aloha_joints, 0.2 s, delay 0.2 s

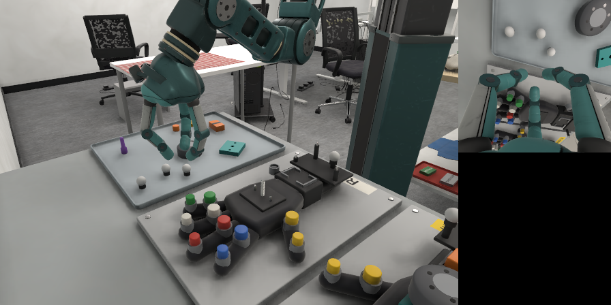R joints -58 22 95 -18 -82 -155, 358 380 87, 0 -1 -100, -87 -50 1, 28, tips 0 -22 153, 20 11 152, -20 11 152. Torso joints 717. Base. Camera 211 845 332, 12 -88 -47, -99 -12 -3
[-1.011, 0.385, 1.666, -0.312, -1.428, -2.708, 0.19, 0.000, -0.022, 0.153, 0.020, 0.011, 0.152, -0.020, 0.011, 0.152, 0.717, 0.000, 0.000, 0.000]

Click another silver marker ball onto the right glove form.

[-0.885, 0.509, 1.377, -0.284, -1.247, -2.715, 0.19, 0.000, -0.022, 0.152, 0.020, 0.012, 0.152, -0.019, 0.011, 0.152, 0.717, 0.000, 0.000, 0.000]
